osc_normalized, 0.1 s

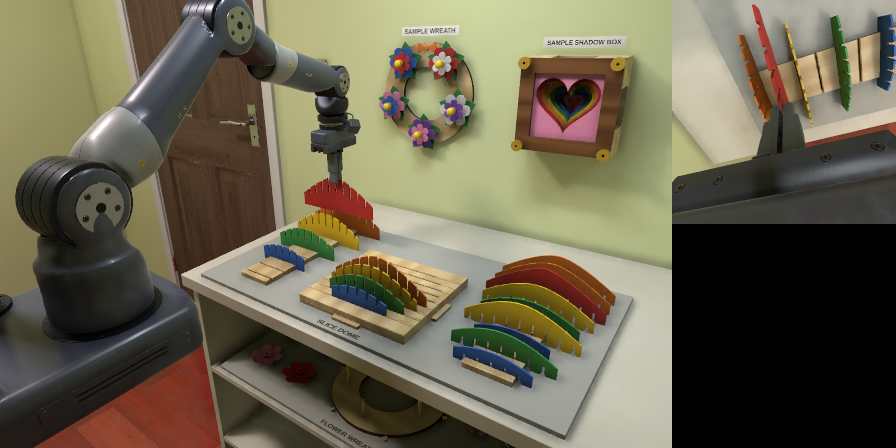R 672 61 169, 0 0 -100, -100 1 0, 2. Base. Camera -189 -678 518, 70 61 -38, 64 -77 -5

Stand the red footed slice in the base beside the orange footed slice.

[-0.075, -0.114, 0.001, -0.016, -0.005, 0.000, 1.00, 0.000, 0.000, 0.000]
